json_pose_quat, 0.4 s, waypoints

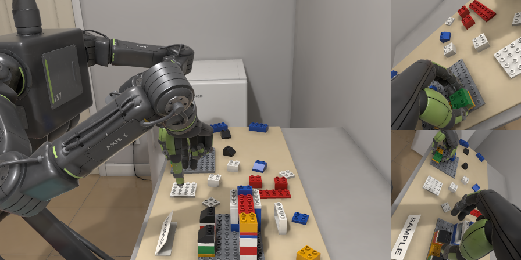R 504 -254 973, 0 1 -100, 2 100 1, 51, tips 15 14 124, 24 80 125, 6 80 125, -10 41 66, -21 39 60. L 396 51 856, 1 0 -100, -99 -16 -1, 26, tips 16 -26 124, 24 -66 126, 6 -66 125, -10 -43 56, -22 -42 51. Base. Camera 680 -878 1312, -22 91 -36, 98 22 -5
{"right": {"position": [0.504, -0.254, 0.973], "rotation": [0.002, 0.012, 1.000, 0.003], "gripper": 0.051, "thumb": [0.015, 0.014, 0.124], "index": [0.024, 0.080, 0.125], "middle": [0.006, 0.080, 0.125], "ring": [-0.010, 0.041, 0.066], "little": [-0.021, 0.039, 0.060]}, "left": {"position": [0.396, 0.051, 0.856], "rotation": [0.003, -0.762, 0.648, -0.005], "gripper": 0.026, "thumb": [0.016, -0.026, 0.124], "index": [0.024, -0.066, 0.126], "middle": [0.006, -0.066, 0.125], "ring": [-0.010, -0.043, 0.056], "little": [-0.022, -0.042, 0.051]}, "base": [0.000, 0.000, 0.000]}

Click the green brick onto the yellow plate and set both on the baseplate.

{"right": {"position": [0.504, -0.255, 0.973], "thumb": [0.015, 0.013, 0.124], "ring": [-0.010, 0.041, 0.067], "little": [-0.021, 0.039, 0.059]}, "left": {"position": [0.396, 0.051, 0.849], "rotation": [0.003, -0.768, 0.640, -0.004], "gripper": 0.011, "thumb": [0.019, -0.052, 0.115], "index": [0.022, -0.052, 0.121], "middle": [0.006, -0.052, 0.120], "little": [-0.021, -0.042, 0.052]}}
